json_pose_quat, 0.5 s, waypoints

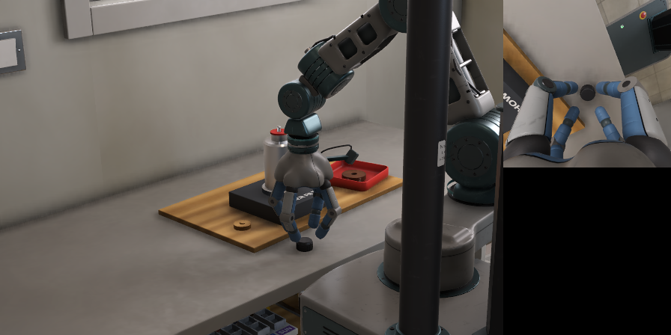R 418 -62 46, 0 0 -100, -32 95 0, 51, tips 0 -35 157, 34 0 157, 0 35 158, -34 0 157. Base. Camera -704 939 702, 74 -58 -33, -62 -78 -3
{"arm": {"position": [0.418, -0.062, 0.046], "rotation": [0.002, 0.164, -0.986, 0.000], "gripper": 0.051, "thumb": [0.000, -0.035, 0.157], "index": [0.034, 0.000, 0.157], "middle": [0.000, 0.035, 0.158], "ring": [-0.034, 0.000, 0.157]}, "base": [0.000, 0.000, 0.000]}

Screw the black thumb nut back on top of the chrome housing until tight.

{"arm": {"position": [0.416, -0.062, 0.030], "rotation": [0.001, 0.165, -0.986, 0.001], "thumb": [0.000, -0.035, 0.158], "middle": [0.000, 0.035, 0.157], "ring": [-0.035, 0.000, 0.157]}}
